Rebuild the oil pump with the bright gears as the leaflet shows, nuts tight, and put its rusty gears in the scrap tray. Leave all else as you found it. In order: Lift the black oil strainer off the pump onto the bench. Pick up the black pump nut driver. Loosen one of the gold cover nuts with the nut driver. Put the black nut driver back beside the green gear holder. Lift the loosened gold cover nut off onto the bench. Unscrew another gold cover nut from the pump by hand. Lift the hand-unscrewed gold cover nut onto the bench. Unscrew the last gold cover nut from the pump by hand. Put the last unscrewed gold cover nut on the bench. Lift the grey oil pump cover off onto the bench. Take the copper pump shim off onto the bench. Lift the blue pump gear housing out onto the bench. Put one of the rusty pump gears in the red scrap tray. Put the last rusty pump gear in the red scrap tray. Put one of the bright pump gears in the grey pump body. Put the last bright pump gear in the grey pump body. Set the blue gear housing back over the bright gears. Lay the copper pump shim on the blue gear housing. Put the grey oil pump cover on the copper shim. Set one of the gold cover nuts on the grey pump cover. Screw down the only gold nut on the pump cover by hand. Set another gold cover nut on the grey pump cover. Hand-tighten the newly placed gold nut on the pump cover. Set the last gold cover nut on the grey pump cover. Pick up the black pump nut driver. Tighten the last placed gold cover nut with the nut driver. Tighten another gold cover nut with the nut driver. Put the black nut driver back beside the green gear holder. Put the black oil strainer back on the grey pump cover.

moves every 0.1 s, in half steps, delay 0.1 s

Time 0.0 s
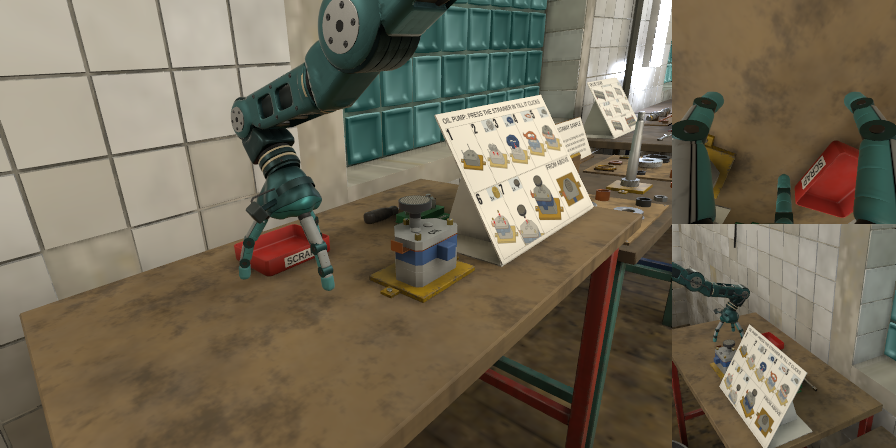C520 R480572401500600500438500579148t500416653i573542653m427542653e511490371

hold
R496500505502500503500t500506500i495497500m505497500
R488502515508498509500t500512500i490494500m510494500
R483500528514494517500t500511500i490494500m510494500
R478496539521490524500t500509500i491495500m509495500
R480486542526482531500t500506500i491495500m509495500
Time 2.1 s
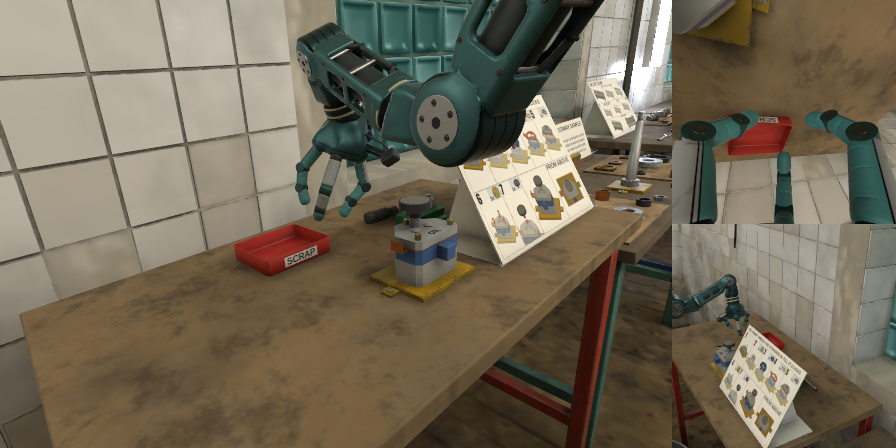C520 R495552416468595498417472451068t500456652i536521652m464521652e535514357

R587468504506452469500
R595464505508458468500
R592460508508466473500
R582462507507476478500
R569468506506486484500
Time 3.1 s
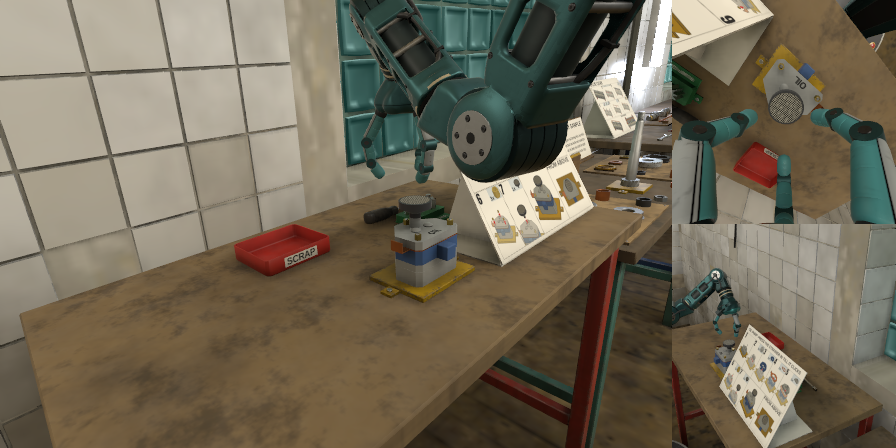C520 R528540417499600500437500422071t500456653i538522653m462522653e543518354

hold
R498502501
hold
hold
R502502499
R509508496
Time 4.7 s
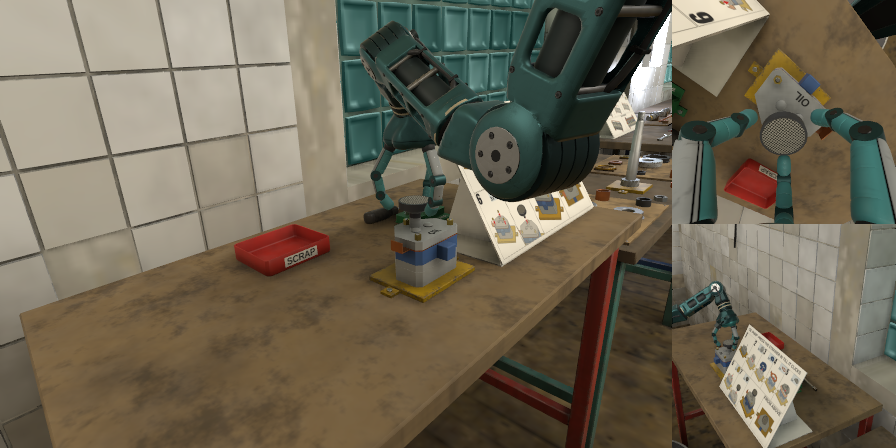C520 R531553416500600500438500422071t500456653i538522653m462522653e547521348

Rt500505500i495497500m505497500
R500500500
Rt500505500
Rt500505500i495497500m505497500
Rt500505500i495497500m505497500
Rt500505500i495497500m505497500
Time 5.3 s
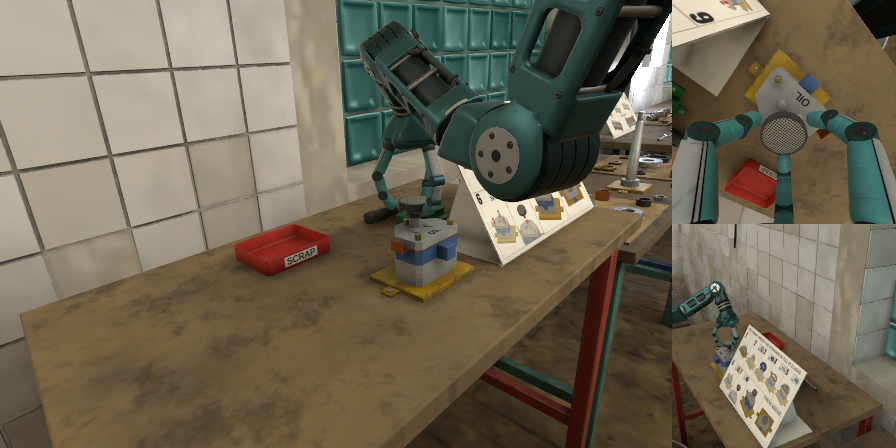C520 R531553416500600500438500422058t500463653i532519653m468519653e547521348

Rt500505500i495497500m505497500
Rt500501499i499499499m502499499
Rt500513496i484491494m516491494
Rt500525490i470483484m531482484
Rt500533484i461478475m540477475
hold
Rt500531485i462478476
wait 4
R499496498
hold
hold
R499482498
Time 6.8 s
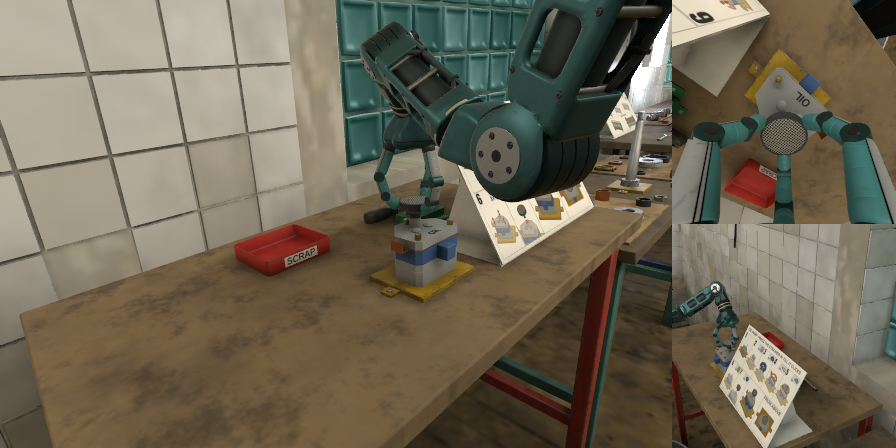C520 R531553416500600500438500422048t500468652i528516652m471517652e547521348

R497470499
R481464503500492500500
R462480509500484500500
R439506524500474500500
R428532539500464500500
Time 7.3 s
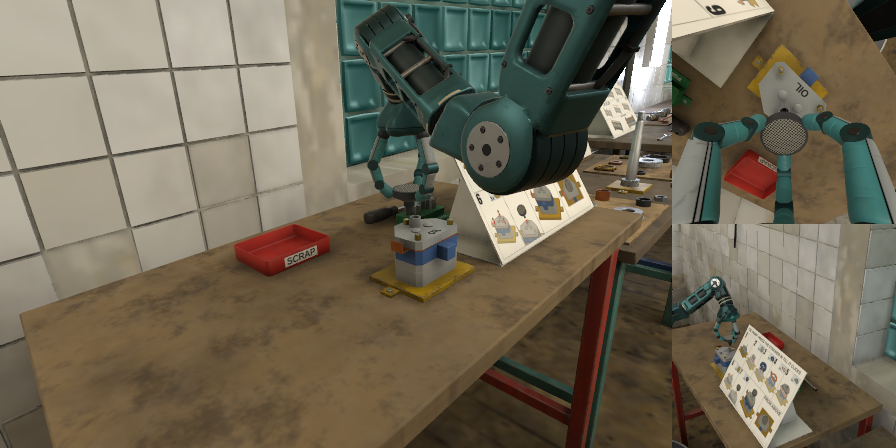C520 R526548417500600500444500417048t500468652i528516652m471517652e543519351

R434554557500456500500
R450566568500452500500
R475570577501458502500
R495566578501468502500
R508562569501480502500
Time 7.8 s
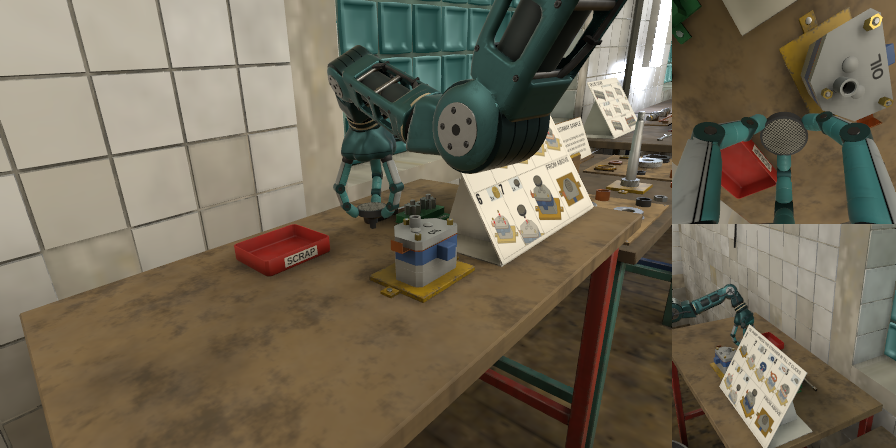C520 R513563433501600499477499403048t500468652i528516652m471517652e539514361

R514554556502488503500
R513544537
R510534522503498501500
R507526510
R505520504
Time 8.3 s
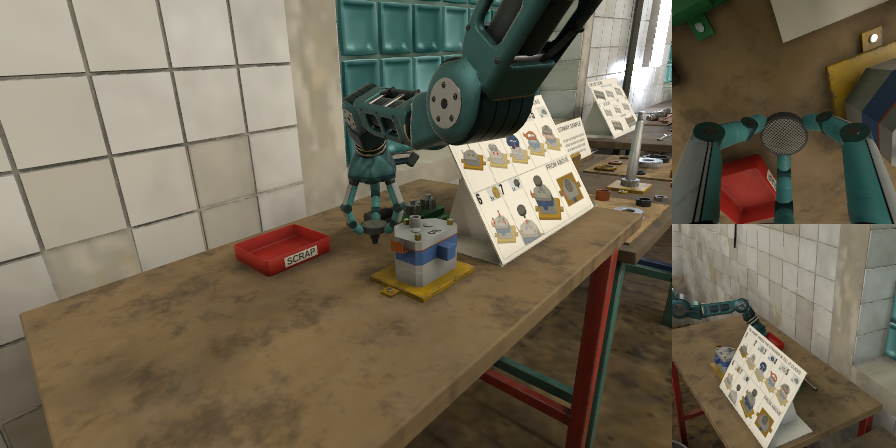C520 R516574444500600499485499401048t500468652i528516652m471517652e539510367

R501514502
R501510502
Ri462479476m539478475
Ri462479476m539479475
Ri462480476m539479475
